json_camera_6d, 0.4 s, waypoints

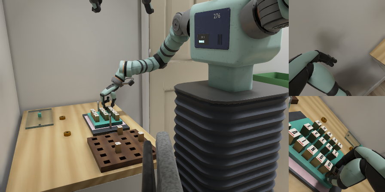R -170 55 1064, 1 97 25, -93 10 -35, 5, tips 13 26 104, 13 51 105, 6 38 53. L -36 -158 400, 1 97 25, 92 -11 39, 81, tips 13 10 103, 18 -89 104, 3 -90 105. Base. Camera 350, -1 -97 -25
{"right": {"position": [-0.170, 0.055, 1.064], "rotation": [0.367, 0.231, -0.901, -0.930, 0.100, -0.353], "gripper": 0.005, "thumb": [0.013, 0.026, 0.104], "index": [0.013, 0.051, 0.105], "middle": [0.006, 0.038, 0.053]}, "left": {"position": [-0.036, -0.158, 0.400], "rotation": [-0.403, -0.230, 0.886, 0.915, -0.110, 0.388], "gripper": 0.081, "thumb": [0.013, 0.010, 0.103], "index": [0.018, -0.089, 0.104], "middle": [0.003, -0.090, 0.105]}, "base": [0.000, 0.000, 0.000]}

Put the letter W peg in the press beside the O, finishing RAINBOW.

{"right": {"position": [-0.170, 0.055, 1.065], "rotation": [0.367, 0.233, -0.901, -0.930, 0.100, -0.353], "gripper": 0.016, "thumb": [0.013, 0.016, 0.104], "index": [0.013, 0.061, 0.105], "middle": [0.006, 0.038, 0.055]}, "left": {"position": [-0.036, -0.158, 0.399], "rotation": [-0.403, -0.228, 0.886, 0.915, -0.114, 0.387], "gripper": 0.081, "thumb": [0.013, 0.010, 0.103], "index": [0.018, -0.089, 0.104], "middle": [0.003, -0.090, 0.105]}, "base": [0.001, 0.000, 0.000]}
